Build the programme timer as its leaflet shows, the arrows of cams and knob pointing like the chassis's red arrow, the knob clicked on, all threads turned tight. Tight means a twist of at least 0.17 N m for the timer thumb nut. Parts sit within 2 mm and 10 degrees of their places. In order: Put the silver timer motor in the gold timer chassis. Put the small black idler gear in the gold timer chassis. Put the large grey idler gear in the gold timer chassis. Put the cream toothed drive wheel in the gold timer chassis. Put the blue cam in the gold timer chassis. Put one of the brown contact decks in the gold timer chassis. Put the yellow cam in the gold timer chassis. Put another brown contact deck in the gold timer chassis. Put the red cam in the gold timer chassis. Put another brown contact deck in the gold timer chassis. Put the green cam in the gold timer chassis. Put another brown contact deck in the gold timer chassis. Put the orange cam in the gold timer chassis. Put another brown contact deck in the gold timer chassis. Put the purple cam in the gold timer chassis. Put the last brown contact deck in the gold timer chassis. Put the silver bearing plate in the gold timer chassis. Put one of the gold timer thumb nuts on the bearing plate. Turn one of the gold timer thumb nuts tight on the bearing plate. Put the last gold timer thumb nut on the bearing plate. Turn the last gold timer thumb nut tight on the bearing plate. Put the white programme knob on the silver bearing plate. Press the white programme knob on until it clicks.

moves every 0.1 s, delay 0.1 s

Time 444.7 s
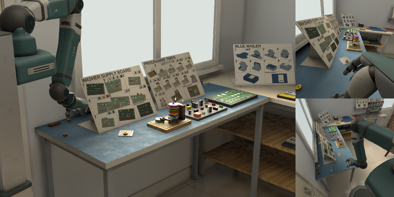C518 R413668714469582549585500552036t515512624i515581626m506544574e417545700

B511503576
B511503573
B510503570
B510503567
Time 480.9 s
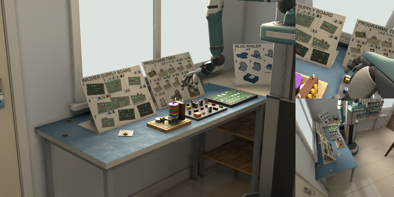C518 R553672822463589475443500582036t516513613i515584619m507544574e588539813

R537499536500512499500t500504496i501491491
R529499527500509499500t501505498i500497497
R521500518500506500500t500501499
R511500510500504500500t500502499i500498499m500500499
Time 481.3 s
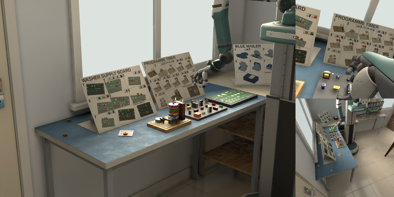C518 R566672835460590481457500590024t516520606i516574607m507544574e594539825

Rt500501500i500497500m499500500
Rt500499500i500498500
Rt500501501i500499501m500500501
Rt500501500i500499500m501500500
Rt500499500 B503500500
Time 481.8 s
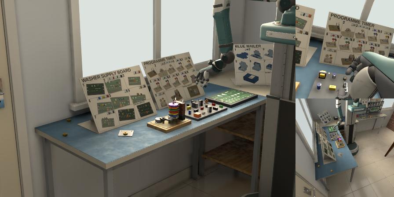C518 R568672837459590481459500591022t516521606i517572607m506544574e596539828

Rt501500500i500500501 B510500499
Ri500501500 B517500499
Rt500501500m499500500 B524500498
B531500498
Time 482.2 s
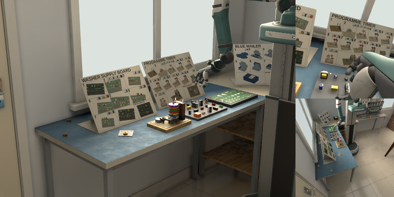C518 R566672835459589481459500591022t517521606i517572608m507544574e594539825

B538500497
B543500497
B549500496
B554500496
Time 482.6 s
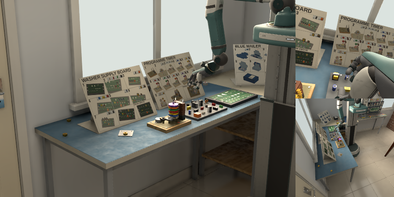C518 R555672825459589482460500591021t517522606i517573607m506544574e583539815

B559500495
B563500495
B567500495
B570499494
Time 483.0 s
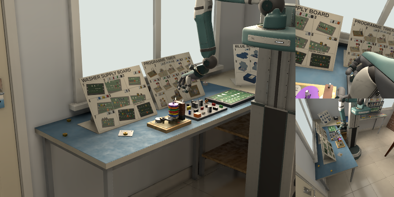C518 R538672809459590482461500592021t517522606i517573607m506544574e566539798

B572499494
B573500496
B574500497
B574500494
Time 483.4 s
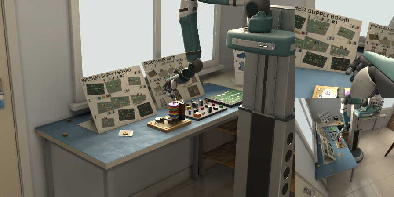C518 R517672789459590483462500593021t517522606i517573607m506544574e545539778

B574499493
B572499494
B570500496
B568500497
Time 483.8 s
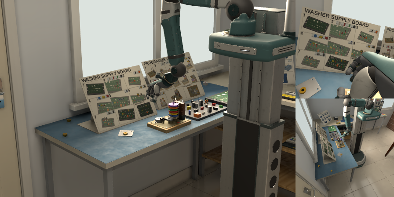C518 R495672769459590484464500593021t517522606i517573607m506544574e523539758

B565500495
B561500495
B556500496
R501500501 B551500496
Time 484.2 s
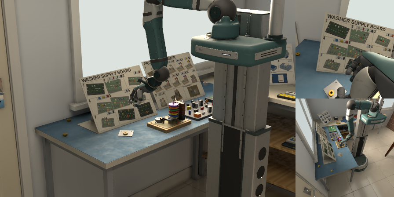C518 R475672752458590484465500594021t517522606i517573607m506544574e503539740

B546500496
B540500497
B534500497
B527500497
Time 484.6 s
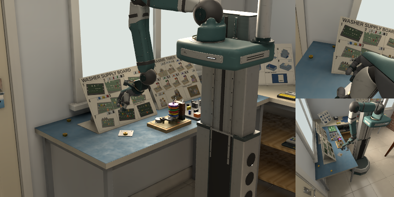C518 R461672739458590485466500594021t517522606i517573607m506544574e488539728

B520500498
B513500499
B506500500
hold
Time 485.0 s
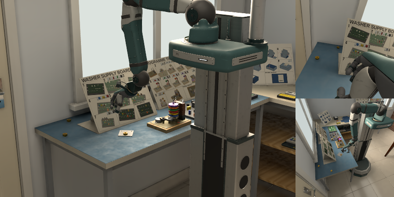C518 R454672734458590485467500594021t517522606i517573607m506544574e481539722

hold
R506505507500502500500
R513512513500505500500
R521520522500508500500
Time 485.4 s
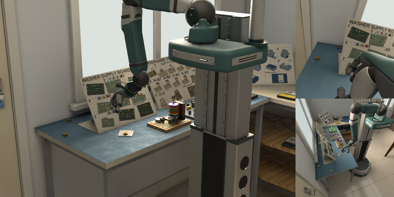C518 R455673735458590485468500595021t517522606i517573607m506544574e482540723

R527525529500510500500
R532528534500512500500
R534530535500512500500i500499500
R532529534501512500500
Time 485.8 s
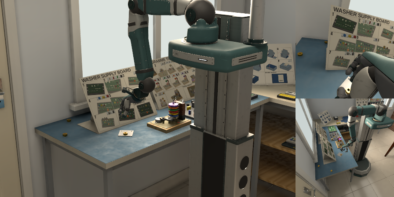C518 R465683746456589491481501598021t517522606i517573607m506544574e489550732

R529525531501510500500
R524519524500508500500
R517513516500505500500
R510506508500503499500
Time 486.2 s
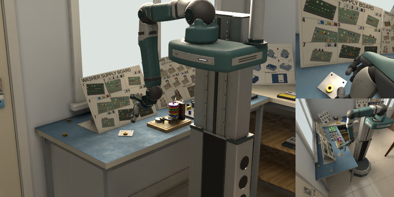C518 R477694759455589498496500600021t517522606i517572607m506544574e500560739

R504502504
R501500501
R501500500501500500500
hold
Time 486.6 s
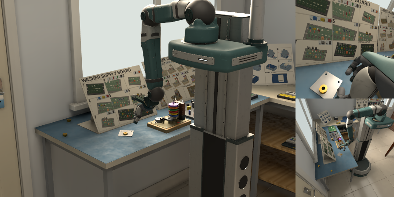C518 R479695761456590499498500600021t517522606i517572607m506544574e502562740

R500500500500500500500
hold
R499501500t500504500i500496500
R493506499500499500500t500502500i500498500
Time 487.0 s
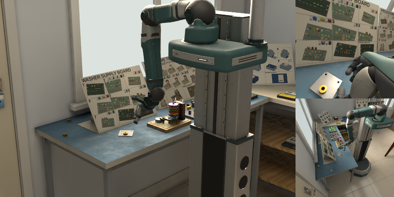C518 R479695761455590499498500600021t517522606i517572607m506544574e502562740

R485513498500497501500t500503500i500497500
R478520497500496501500t500501500
R475524497500496501500
R479524497500497501500i500498500
